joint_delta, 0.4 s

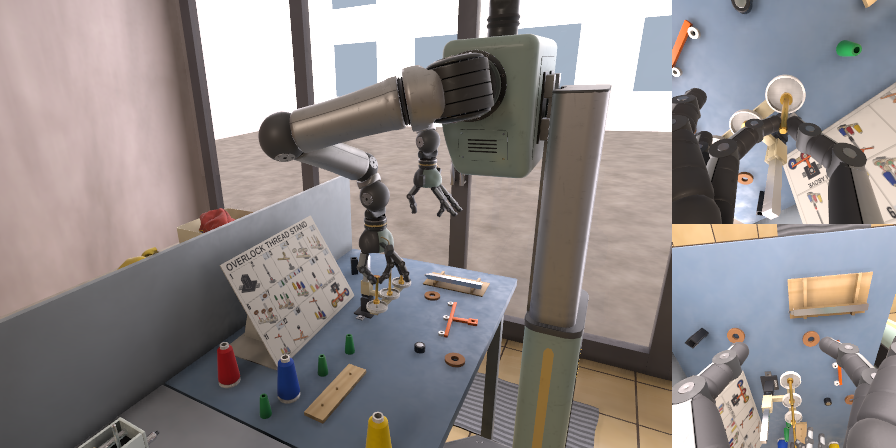R joints 91 69 -117 136 -72 -17 -26, 324 -304 247, 0 0 -100, -100 0 0, 69, tips 0 -44 145, 23 103 129, 0 43 147, -23 100 132. L joints 79 21 -117 120 -67 -24 52, 320 80 166, -1 0 -100, 70 71 -1, 2, tips 0 10 144, 23 -78 144, 0 -9 146, -23 -81 144. Torso joints 926. Base. Camera -169 1039 701, 51 -80 -33, -85 -52 -5

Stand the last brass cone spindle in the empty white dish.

R500500500500500500500499t500500500i500499500r500503497 L491511499484517508469498t500485493i500500500m500524488r500500500 B500500500
